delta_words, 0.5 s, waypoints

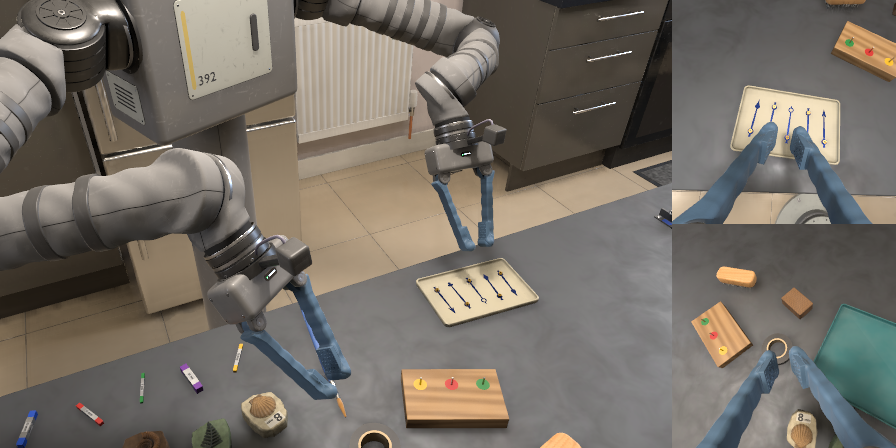R -11 515 405, 53 79 -31, -50 0 -87, 14. L 224 574 723, 20 80 -57, -94 0 -33, 17. Camera 650, 0 60 80, 100 0 0

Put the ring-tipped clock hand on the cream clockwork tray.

R right 0 L right 11 up 55 away 56 tipaway 0
